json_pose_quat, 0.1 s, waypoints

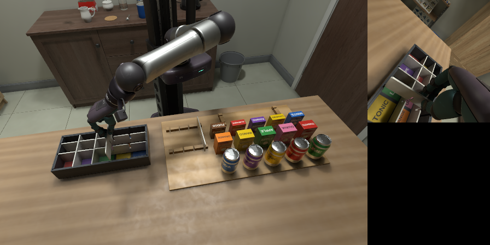R 400 -445 110, -7 -1 -100, -36 -93 4, 0, tips 15 39 125, 24 53 126, 6 53 126, -10 42 56, -22 42 51. Base. Camera 905 -419 623, -59 31 -74, 49 87 -3
{"arm": {"position": [0.400, -0.445, 0.110], "rotation": [0.012, 0.983, -0.182, -0.035], "gripper": 0.000, "thumb": [0.015, 0.039, 0.125], "index": [0.024, 0.053, 0.126], "middle": [0.006, 0.053, 0.126], "ring": [-0.010, 0.042, 0.056], "little": [-0.022, 0.042, 0.051]}, "base": [0.000, 0.000, 0.000]}

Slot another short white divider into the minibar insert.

{"arm": {"position": [0.402, -0.446, 0.094], "rotation": [0.014, 0.983, -0.180, -0.033], "thumb": [0.016, 0.048, 0.121], "index": [0.023, 0.048, 0.124], "middle": [0.006, 0.049, 0.124], "ring": [-0.010, 0.043, 0.056]}}
